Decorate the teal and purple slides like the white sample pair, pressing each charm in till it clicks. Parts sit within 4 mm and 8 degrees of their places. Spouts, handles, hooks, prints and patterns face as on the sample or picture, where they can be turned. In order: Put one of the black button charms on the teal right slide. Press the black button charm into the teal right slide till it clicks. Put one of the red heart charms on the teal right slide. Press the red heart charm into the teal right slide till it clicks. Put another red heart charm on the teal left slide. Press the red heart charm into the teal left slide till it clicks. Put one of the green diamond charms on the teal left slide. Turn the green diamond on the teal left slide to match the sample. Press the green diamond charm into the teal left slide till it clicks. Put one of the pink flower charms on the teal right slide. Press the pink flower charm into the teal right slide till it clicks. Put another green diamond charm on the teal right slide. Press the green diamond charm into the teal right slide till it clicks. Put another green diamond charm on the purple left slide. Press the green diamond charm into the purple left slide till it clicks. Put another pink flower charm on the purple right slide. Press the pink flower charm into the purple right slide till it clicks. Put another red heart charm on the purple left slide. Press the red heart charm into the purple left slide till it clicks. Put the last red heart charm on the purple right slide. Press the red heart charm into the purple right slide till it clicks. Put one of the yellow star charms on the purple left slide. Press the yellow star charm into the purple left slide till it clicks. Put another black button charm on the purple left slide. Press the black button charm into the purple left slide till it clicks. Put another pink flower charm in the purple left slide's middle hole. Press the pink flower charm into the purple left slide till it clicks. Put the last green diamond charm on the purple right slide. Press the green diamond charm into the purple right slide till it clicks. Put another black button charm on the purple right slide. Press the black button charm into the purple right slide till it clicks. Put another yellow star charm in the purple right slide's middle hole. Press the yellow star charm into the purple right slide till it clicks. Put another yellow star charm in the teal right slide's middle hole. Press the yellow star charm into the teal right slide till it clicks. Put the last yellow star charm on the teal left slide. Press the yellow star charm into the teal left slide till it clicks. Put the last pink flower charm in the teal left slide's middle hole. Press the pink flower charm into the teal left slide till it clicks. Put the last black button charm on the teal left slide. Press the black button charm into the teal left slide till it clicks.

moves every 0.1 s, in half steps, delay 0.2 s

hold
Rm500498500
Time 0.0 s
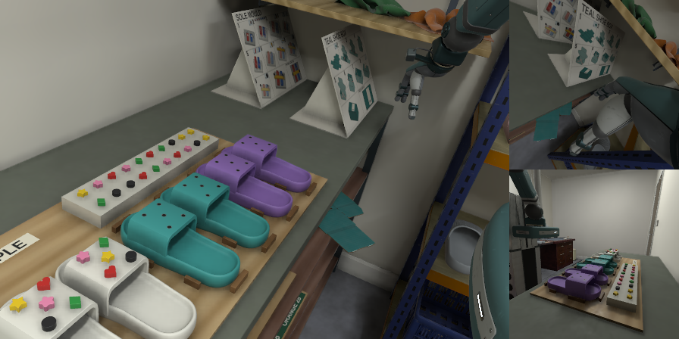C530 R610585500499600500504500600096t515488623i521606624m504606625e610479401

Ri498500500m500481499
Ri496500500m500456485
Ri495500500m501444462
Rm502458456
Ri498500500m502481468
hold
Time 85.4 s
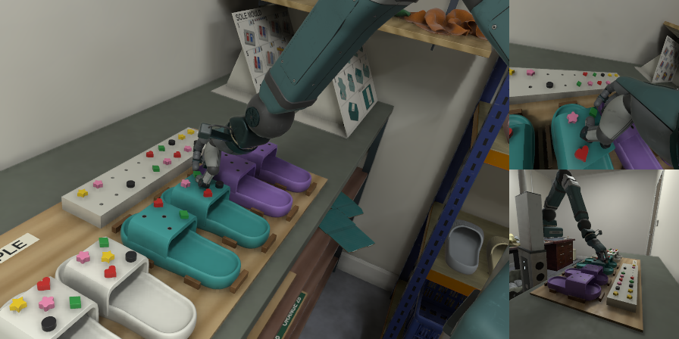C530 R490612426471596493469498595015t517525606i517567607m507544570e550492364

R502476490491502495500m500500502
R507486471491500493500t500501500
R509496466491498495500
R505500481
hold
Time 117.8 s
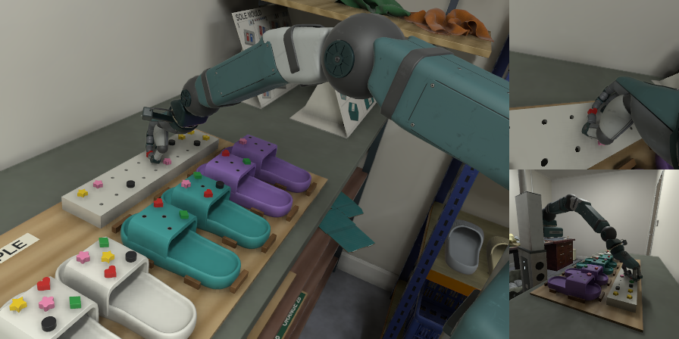C530 R462622456476597492463498593004t518532605i518558607m507544571e539531375

R500482500t499500500i500498499m500500497
R506464498i500498499
R515450494
R537438484500502500500m500500501
R560436472500504500500
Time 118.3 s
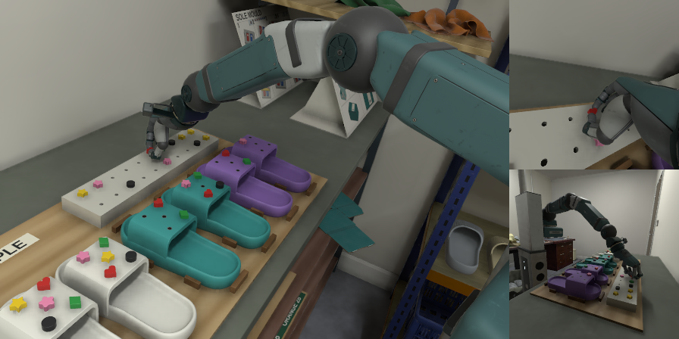C530 R463618456476597492463498593004t517532606i518559608m507544567e540524375

R580444463499504498500
R590460457499506498500
R596476454499506498500t501502500i501497499
R600486454499508498500t501502499m500500499
R602494454499508498500i501496499
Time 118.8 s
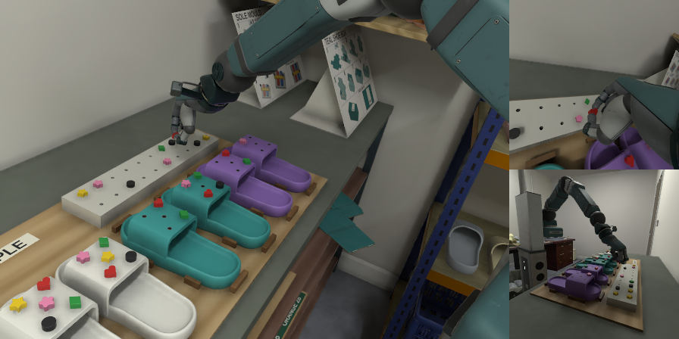C530 R481604447476597494467497594004t517532606i518559608m507544568e550498369

R600500454499508498500t500503498i500495498m500501498
R593504458499508498500m500501498
R583506464499508498500
R564506472m500500498
R546506480498504496500
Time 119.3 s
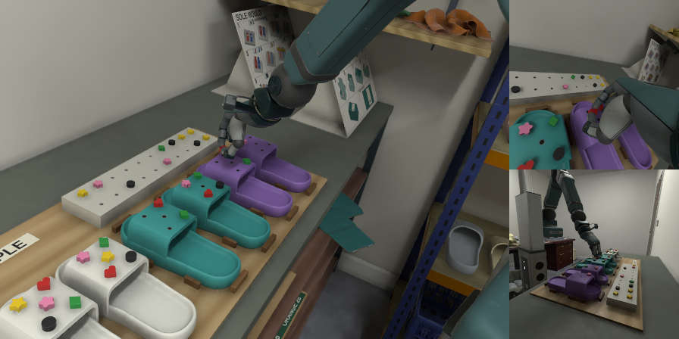C530 R506603436476597496474497596003t518533606i518558608m507545566e560485364

R524504490
hold
R501500502500500500500
hold
R500500500 B500500501
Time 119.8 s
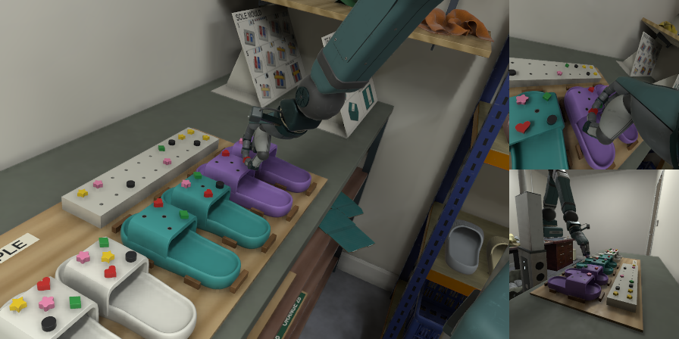C530 R514604432477597496476498597003t518533606i518558608m507545564e562483363

B500500509
B500500525
R499500498 B500500543
B500500557
R499500498 B500500566
B500500570
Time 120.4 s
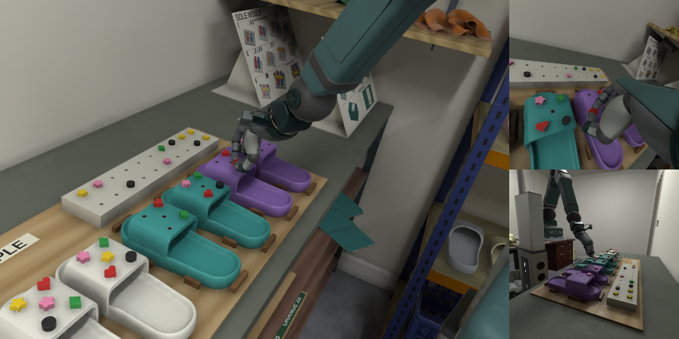C530 R504604424477597494468498595003t518533606i518558608m507545564e558483358

B500500569
B500500562
B500500550
B500500534
B500500517
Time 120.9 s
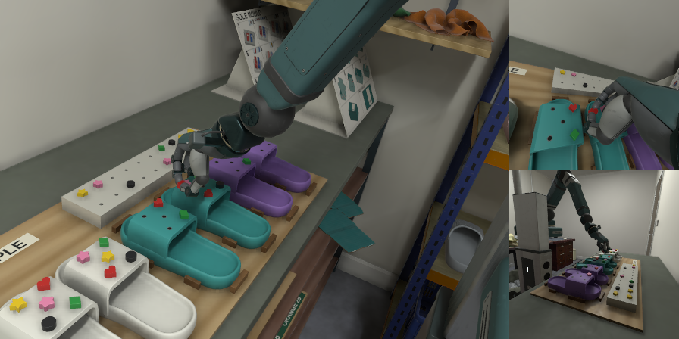C530 R483604398479597489446498584003t518533606i518558608m507545564e551483347

R501500502 B495500502
B483500491
B468501483
B455501477
R502500504 B445501474
